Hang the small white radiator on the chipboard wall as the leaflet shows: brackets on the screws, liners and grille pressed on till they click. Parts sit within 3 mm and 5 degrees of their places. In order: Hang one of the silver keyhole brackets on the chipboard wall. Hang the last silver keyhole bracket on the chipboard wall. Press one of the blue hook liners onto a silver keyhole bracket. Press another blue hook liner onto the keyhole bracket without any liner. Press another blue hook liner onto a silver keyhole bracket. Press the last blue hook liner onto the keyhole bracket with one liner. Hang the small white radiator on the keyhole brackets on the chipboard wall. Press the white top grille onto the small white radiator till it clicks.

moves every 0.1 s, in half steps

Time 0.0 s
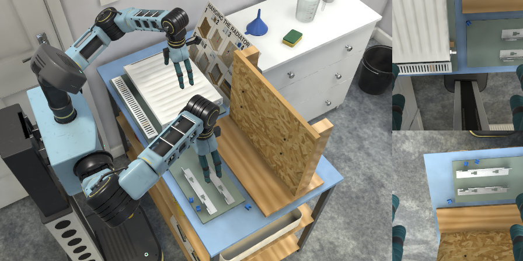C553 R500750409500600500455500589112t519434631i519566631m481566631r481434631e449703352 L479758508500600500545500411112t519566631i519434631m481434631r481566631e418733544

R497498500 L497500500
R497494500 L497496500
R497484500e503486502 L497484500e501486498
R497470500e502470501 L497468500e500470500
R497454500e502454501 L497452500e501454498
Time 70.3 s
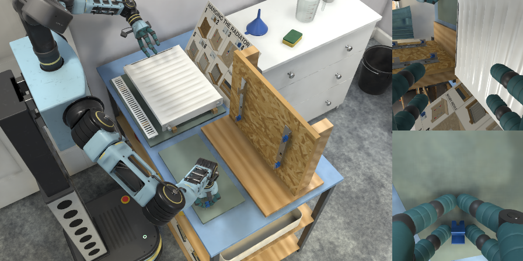C553 R502846425500600499596500528000t518492631i519506631m481515631r481485631e473745371 L446798583551544426475590536064t519540631i519460631m481460631r481540631e362740582

R499484499t500500499i500499499m500498499r500502499
R499458499t500507496i500489494m500487495r500513495
R504426514501490499500t500503500i500498500m500495500r500505500
R512404540500470497500t500504499i500493497m500493498r500507498
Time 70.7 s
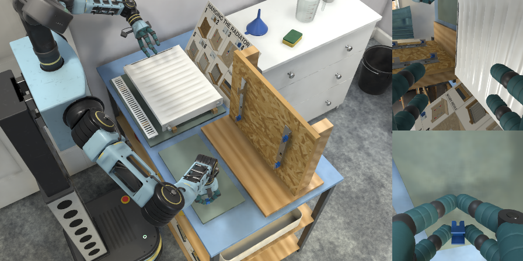C553 R503839426501600500595499530000t518493631i519506631m481514631r481487631e472743369 L446798583551544426475590536064t519540631i519460631m481460631r481540631e362740582

R519390571498448496500t500513493i500479488m500479489r500521489
R527388596497432495500t500521486i500466475m500466478r500534478
R531386609497422495500t500523484i500464471m500464474r500536474
R533388613497418495500i500465472m500465475
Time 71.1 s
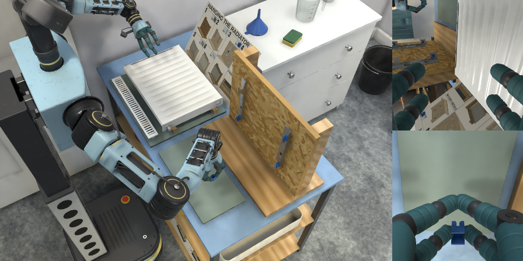C553 R507820442504600500576497564000t518495629i519505630m481512630r481488631e476741373 L446798583551544426475590536064t519540631i519460631m481460631r481540631e362740582

R533386613497416495500t500521486m500465476
R532386612495416493500r500535475e551492584
R533386610497416492500
R532388612497418492500
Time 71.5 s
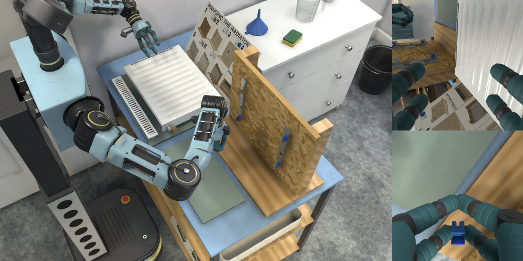C553 R513801461508600500536497593000t518495629i519504630m481512630r481489630e484740386 L446798583551544426475590536064t519540631i519460631m481460631r481540631e362740582

R532388612498418493500
R532388612498418493500
R533388610498416493500
R533388610497418492500
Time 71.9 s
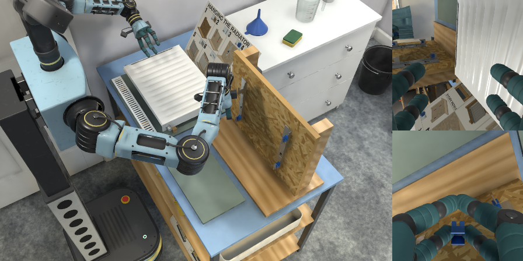C553 R520782481510599503488498599000t518495629i519504630m481512630r481489630e491736403 L446798583551544426475590536064t519540631i519460631m481460631r481540631e362740582

R534394606497422492500
R539408600498432493500
R547440582500448494500
R551482559
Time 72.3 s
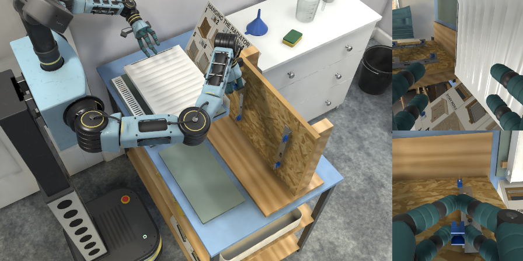C553 R527768498511599506452500588000t518495629i519504630m481512630r481489630e492728422 L446798583552544426475590536064t519540631i519460631m481460631r481540631e362740582

R543510533501488496500
R526514513
hold
hold
